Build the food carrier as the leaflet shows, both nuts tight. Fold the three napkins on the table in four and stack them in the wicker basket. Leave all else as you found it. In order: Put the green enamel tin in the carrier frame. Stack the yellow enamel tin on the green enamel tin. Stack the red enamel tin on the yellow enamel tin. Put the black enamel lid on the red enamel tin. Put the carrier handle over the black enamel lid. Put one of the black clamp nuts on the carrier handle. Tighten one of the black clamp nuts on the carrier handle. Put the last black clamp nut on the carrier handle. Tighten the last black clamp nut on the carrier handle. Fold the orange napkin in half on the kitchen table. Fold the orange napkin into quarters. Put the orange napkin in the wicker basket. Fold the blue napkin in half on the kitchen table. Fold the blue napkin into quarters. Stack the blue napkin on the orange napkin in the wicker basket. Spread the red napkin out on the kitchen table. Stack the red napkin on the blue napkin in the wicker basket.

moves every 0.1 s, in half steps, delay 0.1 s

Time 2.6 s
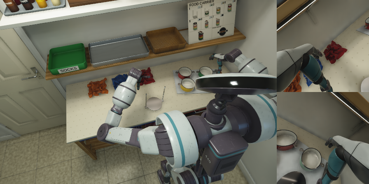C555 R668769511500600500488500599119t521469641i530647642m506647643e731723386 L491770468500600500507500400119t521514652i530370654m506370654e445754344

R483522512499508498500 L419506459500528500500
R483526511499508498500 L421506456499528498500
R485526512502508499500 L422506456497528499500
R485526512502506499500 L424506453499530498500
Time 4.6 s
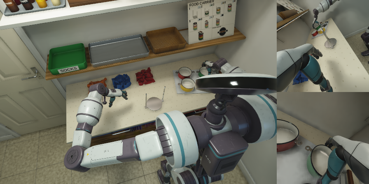C555 R658799518500600500498500600119t521469641i530647642m506648643e715744391 L452773419500600501415500448119t521514652i530370654m506370654e419721298

R500500500
hold
Ri500499501 L500500500
R501500502t500504503i500495504m500496503
R499500504t500507505i500494505m500493506
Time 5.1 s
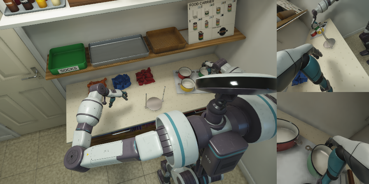C555 R658799518500600500498500600119t521469641i530647643m506648643e715744391 L452774419500600500414500449119t521514652i530370654m506370654e419720298

R499500504t500510507i500491506m500490508
Rt500509505i500490506m500489507
Ri500489506m500488506
Ri500489505m500488503
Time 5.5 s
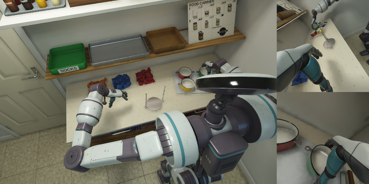C555 R658799519500600500498500600119t521478648i530638649m506638651e715744391 L452774419500600500414500449119t521514652i530370654m506370654e419720298

Rt500496498i500499500m500488502
Rt500493496m500489501
Rm500494500
Rt500507502i500495502m500499500
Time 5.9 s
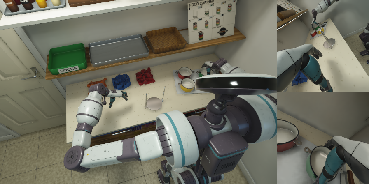C555 R658799519500600500498500600119t521477647i530633652m506624654e715744391 L452774419500600500414500449119t521514652i530370654m506370654e419720298

Rt500519506i500487504m500498500
Rt500528508i500482506m500494501
Rt500524506i500484504m500489501
Rt500520505m500487501
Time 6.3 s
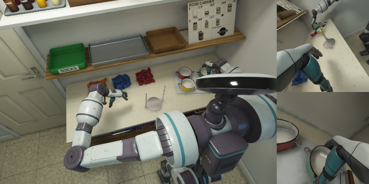C555 R658799519500600500498500600119t521483649i530630653m506624654e715744391 L452773419500600500414500449119t521514652i530370654m506370654e419720298

Rt500520504i499482504
hold
Ri499485503
R500490500
R500472500
R497444497
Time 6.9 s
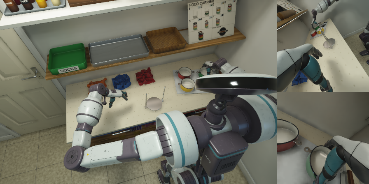C555 R658798519500600499498501600119t522483650i530628653m506624655e715744391 L452774419500600500414500449119t521514652i530370654m506370654e419721298

R497422491e522466507
R488414479500498500500e525462504
R476420468500496500500e523468500
R464430458t498519504e518476498
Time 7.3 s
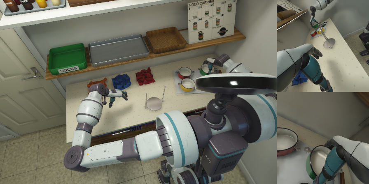C555 R657784517500600500497500600119t522484650i530628653m506624655e719738392 L452773419500600500414500449119t521514652i530370654m506370654e418720298

R455440450498496501500
R448442449498496501500
R443448448498494501500
R442452446498494501500
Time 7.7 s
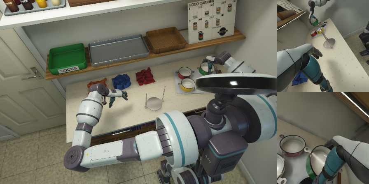C555 R650772508500600501495499600119t522483650i530628653m506624655e722734391 L452773419500600500414500449119t521514652i530370654m506370654e418720298

R441454447498492501500
R441456447499492498500t497519503m501487500
R438458446499492498500
R436462446498492501500
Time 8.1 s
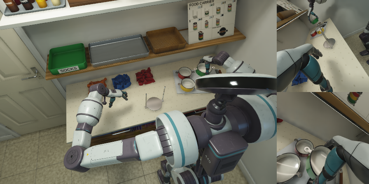C555 R636761495500600501490499599119t522483650i530628653m506624655e722733392 L452774419500600500414500449119t521514652i530370654m506370654e418721298

R434464447498492501500
R434464447498492501500t498516503i499484504m500485501
R432466448498492501500
R430470448498492501500
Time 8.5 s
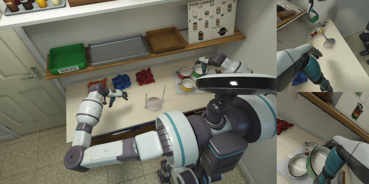C555 R623754484500600501484499599119t521484650i530629653m506625655e718735396 L452774419500600500414500449119t521514652i530370654m506370654e418721298

R429472449498492501500
R427474450498492501500
R426476452498492501500
R424482453500492500500
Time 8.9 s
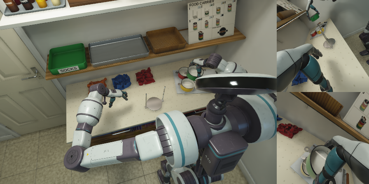C555 R610748474500600501479499598119t522485651i530631652m506626655e710740402 L452774419499600500414500449119t521514652i530370654m506370654e418721298

R422486456500492500500t496515502i499481505e440520541
R421488456498492501500
R420488461498492501500
R418494461500494500500t496514502i499477506m501482501
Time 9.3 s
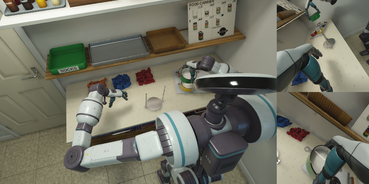C555 R592744463500600501473499596119t522485651i530633652m506627655e697745411 L452773419499600500414500449119t521514652i530370654m506370654e419720298

R416494462500494500500
R414492463e427498550
R415492465500496500500e438474558
R418492466500494500500e449454565
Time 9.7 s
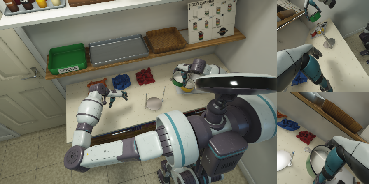C555 R576744456500600500469500595119t521484651i531633652m506627655e681749420 L452774419499600500414499449119t521514652i530370654m506370654e419721298

R418496466498494501500e448450563
R418494468498494501500e444446563
R416496467498494501500e441438561
R416498467498494501500e437442555
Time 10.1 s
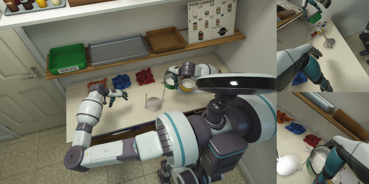C555 R559743448500600500466500594119t521484651i531633652m506627655e669738433 L452774419499600500414499449119t521514652i530370654m506370654e418720298

R415496469499496503500e430446548
R415502471499494503500e423470534
R417508470e422472530
R431526474501494502500e442478521
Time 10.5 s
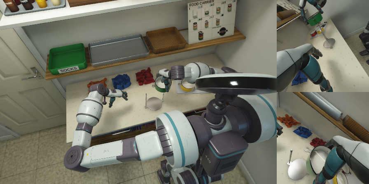C555 R538743441500600500462500593119t521484651i531633652m506627655e653728443 L452774419499600500414499449119t521514652i530370654m506370654e419721298

R452548483t498514502i498476506e470500505
R476560492e492524490
R493552498499498503500
R502534499
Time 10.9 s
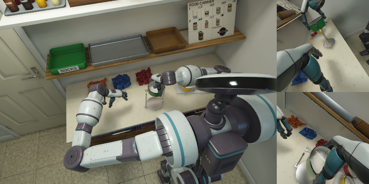C555 R527752437500600500460500592119t522484651i531633652m506627655e644727445 L452774419500600500414500449119t521514652i530370654m506370654e418721298

hold
R500502500500500500500
hold
hold
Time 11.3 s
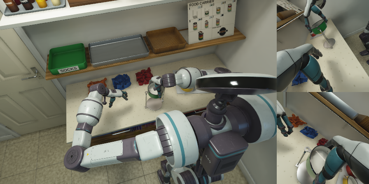C555 R527756437500600500459500591119t522484651i531633652m506627655e646730444 L452773419500600500414500449119t521514652i530370654m506370654e419720298

R501500497t497515502i498475506m502483501
R502502493
hold
R499502496
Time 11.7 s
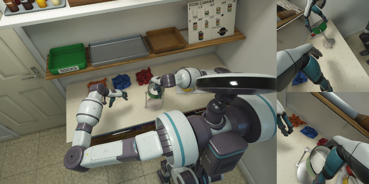C555 R527756436500600500459500591119t522484651i531633652m506627655e646730443 L452774419500600500414500449119t521514652i530370654m506370654e418720298

R499506498
R500510500
R500512500
R500512500
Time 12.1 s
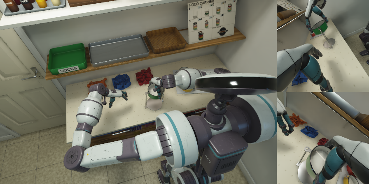C555 R527758435500600500459500591119t522484651i531633652m506627655e646731443 L452774419500600500414500449119t521514652i530370654m506370654e418721298

R502516499
R500516500
R500512500
hold
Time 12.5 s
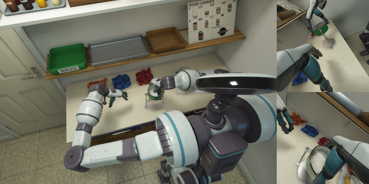C555 R527761436500600500459500591119t522484651i531633652m506627655e647733442 L452774419500600500414500449119t521514652i530370654m506370654e418721298

hold
R500502500
R500510500
R500520500e503504497
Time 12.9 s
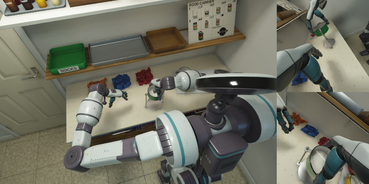C555 R527762436500600500459500591119t522484651i531633652m506627655e647733442 L452774419500600500414500449119t521514652i530370654m506370654e418720298

R500534500e506508494
R500544500e509516490
R501548497e510520486
R502548499e510520486
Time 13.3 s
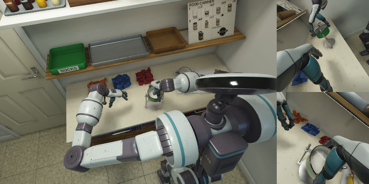C555 R527769436500600500459500591119t522484651i531633652m506627655e648735440 L452774419500600500414500449119t521514652i530370654m506370654e419721298

R500548500e508518487
R502550499e508520487
R500548500e508518487
R501550497e508518487
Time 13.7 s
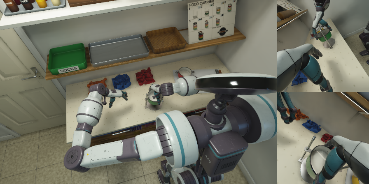C555 R527780436500600500459500591119t522484651i531633652m506627655e650740438 L452774419500600500414500449119t521514652i530370654m506370654e419721298

R499548498e506518487
R502546499e506518487
R500540500e504514488
R500528500e503510490
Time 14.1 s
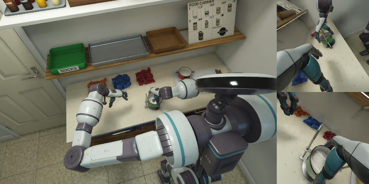C555 R527790436500600500459500591119t522484651i531633652m506627655e652743435 L452774419500600500414500449119t521514652i530370654m506370654e418721298

R499518498e502506495
R501518497
R502514499
R500510500
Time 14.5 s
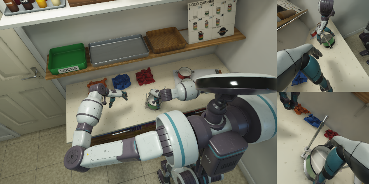C555 R527796436500600500459500591119t522484651i530633652m506627655e652745433 L452774419500600500414500449119t521514652i530370654m506370654e419721298

hold
hold
hold
hold
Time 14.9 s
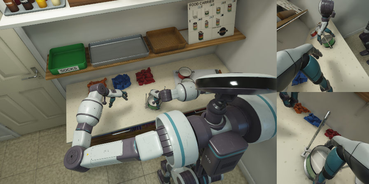C555 R527797436500600500459500591119t522484651i531633652m506627655e652746433 L452774419500600500414500449119t521514652i530370654m506370654e418720298

R500500500t496510502i499481505m501487501
Rt499504501i499494502m500496500
Rt501500500i500501500m500501500
Rt500501500
Rt499500500i500499500m500501500
Rt499499500i500501499
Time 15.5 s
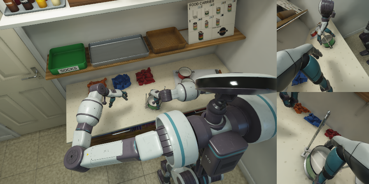C555 R527797436500600500459500591119t523482650i531637651m506629655e652746433 L452774419500600500414500449119t521514652i530370654m506370654e418721298

Ri500502498m500503499
Rt500496499i499506495m500507497
Rt499494496i499509493m500510494
Rt499491494i499512490m500511493
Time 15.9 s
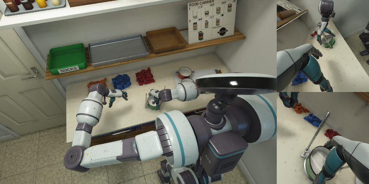C555 R527797436500600500459500591119t522479649i531637651m506632654e652746433 L452774419500600500414500449119t521514652i530370654m506370654e419721298

Rt499491493i500512490m500511492
Rt500494495i500506495m500508494
Rt498499498i500501499m500504497
Rt500502500i500498502m500501500
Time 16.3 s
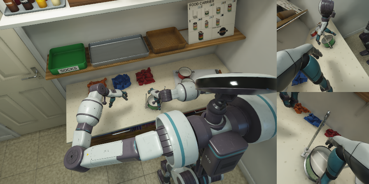C555 R527797436500600500459500591119t521469642i530650640m506645644e652746433 L452774419500600500414500449119t521514652i530370654m506370654e419721298

Rt500502500i500497502
Ri500497503
Ri500497502
Ri500498502
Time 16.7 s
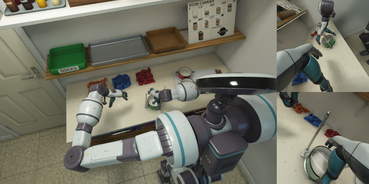C555 R527797436500600500459500591119t521471642i530647642m506646645e652746433 L452774419500600500414500449119t521514652i530370654m506370654e418721298

hold
hold
R499480498
R500458500
R500434500e492474518
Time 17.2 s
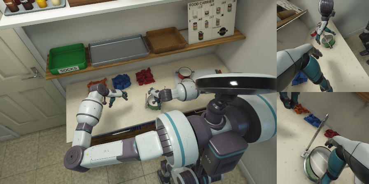C555 R527794435500600500459500591119t521471642i530645644m506646645e652746433 L452774419500600500414500449119t521514652i530370654m506370654e418721298

R500420500e489468523
R498410501e484464527
R500412500e484464525
R506410504e490462525
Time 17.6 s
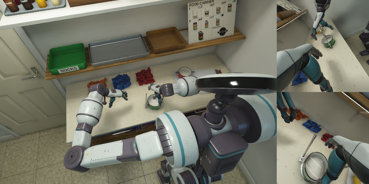C555 R527780435500600500459500591119t521471642i530645644m506646645e651740437 L452774419500600500414500449119t521514652i530370654m506370654e419720298

R513410506500498500500e498458524
R527418511499496498500e518458519
R543430520499494498500e541458513
R561458529500492500500e574464499
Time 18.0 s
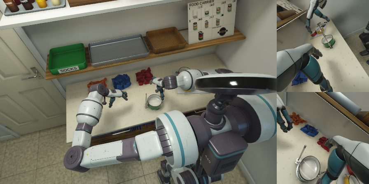C555 R531759437500600500457500590119t521471642i530645644m506646645e651731442 L452773419500600500414500449119t521514652i530370654m506370654e418721298

R577488536500492500500e599474486
R583502540500492500500e608476476
R583506542498492501500e608474470
R581504543498492501500e605472467
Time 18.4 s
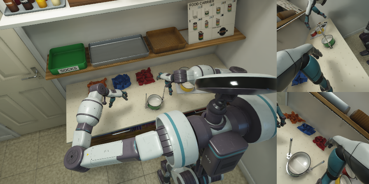C555 R547756445500600501452499588119t521471642i530645644m506646645e670725440 L452774419500600500414500449119t521514652i530370654m506370654e419720298

R579504544500492500500e599470462
R579506544500492500500e595470457
R579508544500494500500e590468455
R579510544498494501500e585468452
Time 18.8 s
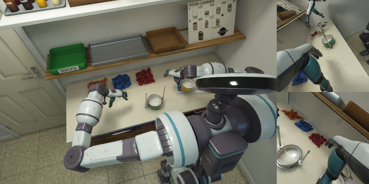C555 R564757454500600501447500585119t521471642i530645644m506646645e691719432 L452773419500600500414500449119t521514652i530370654m506370654e418720298

R579510544498492501500e580466452
R579512544500492500500e575466450
R578516544500492500500t500501501i500498501m500498501e567468450
R574520546501492502500t500503502i500499500m500499500e560470453
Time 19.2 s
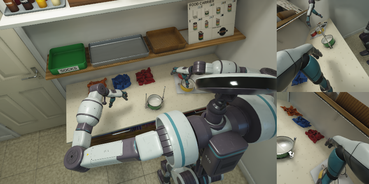C555 R581760464501600500442500581119t521471642i530645644m506646645e708712422 L452774419500600500414500449119t521514652i530370654m506370654e419721298

R573530544500492500500t500504502i500496502m500498501e552474456
R571540545500492500500t500500501i500499501m500499501
R565544545501492502500t500502502i500501500m500501500
R560558538498492501500t500506502i500497501m500498500
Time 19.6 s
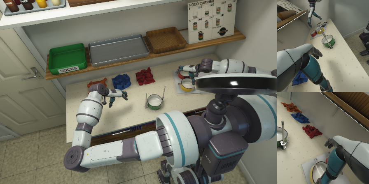C555 R596766473500600500437500577119t521473644i530643645m506644646e719706413 L452773419500600500414500449119t521514652i530370654m506370654e419720298

R555560535500492500500t501500500i500499501m500499501
R544570529500492500500t500501500i500498501m500499501
R531578521501494502500t500504502i500496502m500498501
R517570511t500499500i500500501m500499501
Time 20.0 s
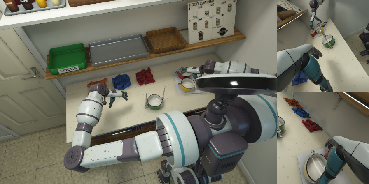C555 R606780480500600500432501573119t521476645i530641646m506643647e724706408 L452773419500600500414500449119t521514652i530370654m506370654e419720298

R508552505t500501500i500499500m500499500
R503542503t500496498i500502499
R502542499t500498499e493510505
R500538500m500500501
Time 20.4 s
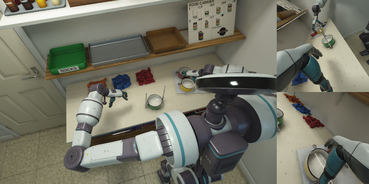C555 R608792482500600500432500573119t521476645i530640647m506642647e723710407 L452773419500600500414500449119t521514652i530370654m506370654e419720298

R500532500
R500528500
R500522500
hold
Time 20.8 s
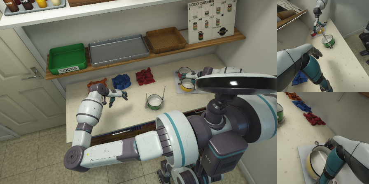C555 R608798482500600500432500573119t521475645i530641646m506642648e722712408 L452773419500600500414500449119t521514652i530370654m506370654e418720298

R499504498
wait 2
Rt500501501i500500501m500498501
Rt500505503i500496503m500494503
Rt500508505i500492505m500491505
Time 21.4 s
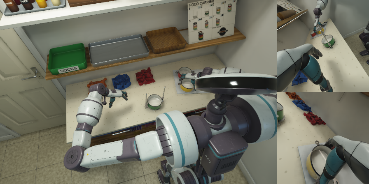C555 R608799482500600500432500573119t521475645i530641646m506641648e722713408 L452774419500600500414500449119t521514652i530370654m506370654e418721298

Rt500511506i500489506m500489505
Rt500509505i500489506m500489504
Rt500503501i500500499m500489502
Rt501500499m500497501
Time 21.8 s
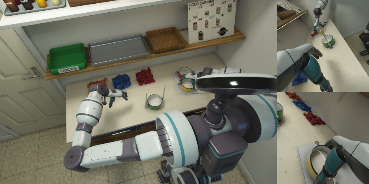C555 R608799482499600500432499573119t521479649i530638650m506629654e722713408 L452773419500600500414500449119t521514652i530370654m506370654e418720298

Rt501512504i500491503
Rt500511504i500492504m500498501
Rt499511504
hold
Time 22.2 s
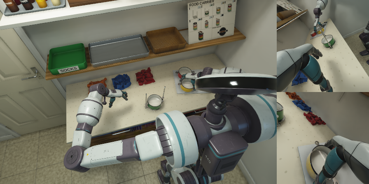C555 R608799482500600500432500573119t521481650i530636651m506628655e722713408 L452774419500600500414500449119t521514652i530370654m506370654e418721298

Rt500511503m500498500
hold
R503504501i499491503
R502496499
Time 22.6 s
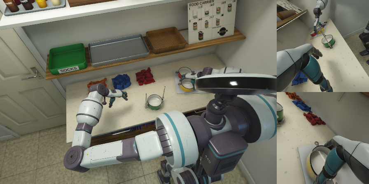C555 R608799482500600500432500573119t521482650i531636651m506627655e722713408 L452774419500600500414500449119t521514652i530370654m506370654e418721298

R502488499
R500472500t501513504m500498500
R498454501
R499434496
